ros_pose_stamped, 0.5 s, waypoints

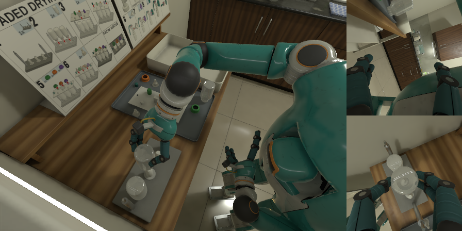R 517 -63 187, 41 33 -85, 63 -77 0, 45, tips 0 -31 145, 12 30 146, -12 32 146. L 159 -140 45, -31 -94 -12, -40 1 92, 126, tips 0 75 145, 12 -74 147, -12 -74 147. Base. Camera 472 116 630, -8 -56 -82, -100 8 4
right_pose: {position: {x: 0.5169, y: -0.0628, z: 0.1870}, orientation: {x: -0.905, y: -0.324, z: -0.259, w: 0.091}}
right_gripper: {position: 0.0449}
right_thumb: {thumb_x: 0.0000, thumb_y: -0.0310, thumb_z: 0.1454}
right_index: {index_x: 0.0115, index_y: 0.0304, index_z: 0.1464}
right_middle: {middle_x: -0.0115, middle_y: 0.0316, middle_z: 0.1465}
left_pose: {position: {x: 0.1590, y: -0.1396, z: 0.0452}, orientation: {x: 0.703, y: -0.259, z: 0.024, w: 0.662}}
left_gripper: {position: 0.1261}
left_thumb: {thumb_x: 0.0000, thumb_y: 0.0751, thumb_z: 0.1454}
left_index: {index_x: 0.0115, index_y: -0.0741, index_z: 0.1465}
left_middle: {middle_x: -0.0115, middle_y: -0.0741, middle_z: 0.1465}
base: {forward: 0.0000, left: 0.0000, turn_left: 0.000}

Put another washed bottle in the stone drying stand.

right_pose: {position: {x: 0.5142, y: -0.0540, z: 0.1704}, orientation: {x: -0.902, y: -0.330, z: -0.263, w: 0.096}}
right_gripper: {position: 0.0301}
right_thumb: {thumb_x: 0.0000, thumb_y: -0.0234, thumb_z: 0.1434}
right_index: {index_x: 0.0115, index_y: 0.0246, index_z: 0.1454}
right_middle: {middle_x: -0.0115, middle_y: 0.0244, middle_z: 0.1453}
left_pose: {position: {x: 0.1589, y: -0.1398, z: 0.0451}, orientation: {x: 0.703, y: -0.259, z: 0.024, w: 0.662}}
